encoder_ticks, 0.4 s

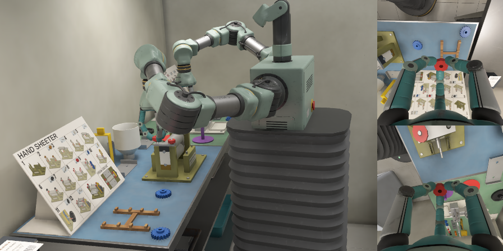R joints 121 38 -118 104 -95 94 -114, 482 -201 222, -2 -1 -100, 80 -60 -1, 22, tips 0 -19 146, 16 8 146, -17 10 146. L joints 107 73 -79 124 -124 140 131, 345 361 269, 0 0 -100, -63 78 0, 22, tips 0 20 146, 14 -8 146, -18 -10 146. Torso joints 388. Base. Camera -258 1494 669, 38 -88 -28, -92 -38 -7
3427,2476,708,3227,962,3114,751,22,0,-19,146,16,8,146,-17,10,146,3267,2875,1146,3464,640,3640,3533,22,0,20,146,14,-8,146,-18,-10,146,388,0,0,2048

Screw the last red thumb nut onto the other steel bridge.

3426,2482,705,3224,962,3113,743,7,0,-7,141,2,-1,138,-2,1,138,3268,2865,1148,3463,643,3642,3541,7,-1,7,140,1,-2,140,-2,2,137,388,-18,80,2120
